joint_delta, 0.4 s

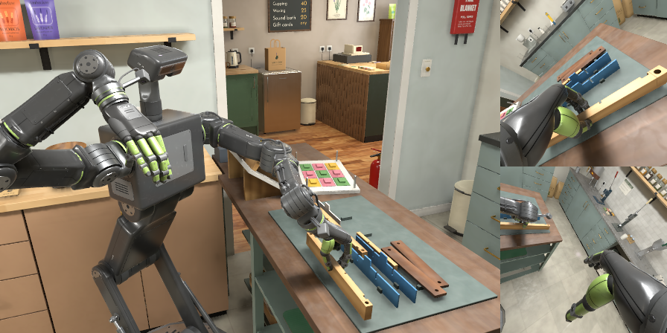R joints 141 69 -88 114 -79 102 -133, 361 -300 396, 0 1 -100, 100 0 0, 96, tips 15 -12 123, 21 106 124, 4 106 125, -13 107 122, -28 104 102. L joints 83 -2 -86 48 45 -97 103, 633 49 65, 0 0 -100, -58 -81 0, 12, tips 15 -33 124, 25 -60 126, 6 -60 125, -10 -40 60, -21 -40 54. Torso joints 454. Base. Camera 989 -770 687, -57 74 -36, 80 60 -3

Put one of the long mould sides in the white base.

Rt500500500 L511502508505503489494488t503472488i497515494m499512494r500499497l500499498 B500500500
